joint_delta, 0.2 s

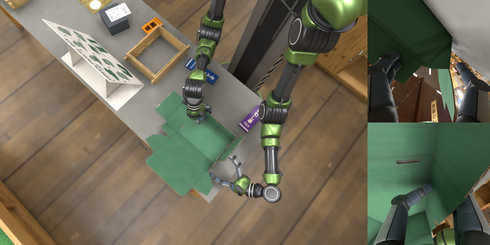R joints -43 15 95 10 -82 -151, 394 177 20, -42 22 -88, -85 -42 30, 0, tips 0 0 140, 12 14 145, -12 12 145. L joints 54 18 72 64 -97 -153, 475 417 69, 22 -98 -4, 75 20 -63, 116, tips 0 67 146, 12 -66 147, -12 -66 147. Torso joints 567. Base. Camera 727 406 1167, -19 -22 -96, -84 53 5

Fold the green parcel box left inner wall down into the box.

R499497497503502498500t500520487i500479490m500480491 L500499501500499500499t500499500i500500500m500501500 B500500500
